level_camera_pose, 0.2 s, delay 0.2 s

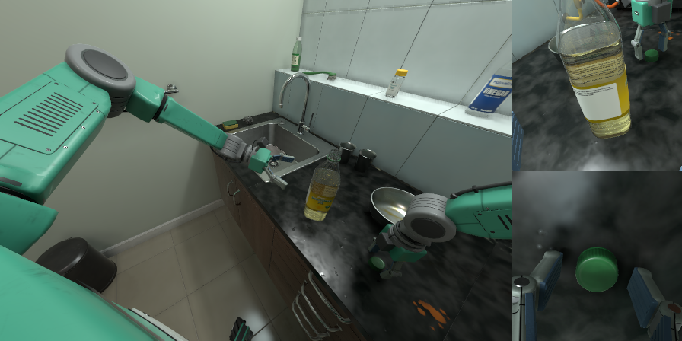R 355 514 205, 0 100 0, -6 0 -100, 58. L 113 366 424, 92 26 -30, -31 0 -95, 116. Base. Camera 538, 0 65 76, 100 0 0
R589629301500600500494500400058 L528592356592526470469500405116 B500500500

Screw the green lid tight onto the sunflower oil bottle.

R589630301500600500494500400057 L528591356
